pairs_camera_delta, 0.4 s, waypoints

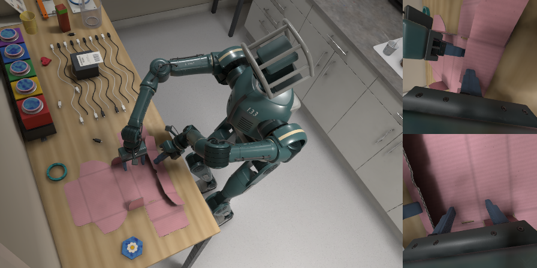R -298 137 1531, -9 65 75, -88 30 -37, 70. L -196 120 1532, -74 58 34, 52 16 84, 0. Base. Camera 1415, 17 -53 -83

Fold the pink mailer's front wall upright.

R: position x=+2 y=+4 z=+9 rotation rx=+0.7 ry=+0.7 rz=-0.4 grip=+1 | L: position x=-7 y=+6 z=+4 rotation rx=+0.3 ry=+0.3 rz=-0.7 grip=+1 | base forward=+0 left=+0 turn_left=+0.0
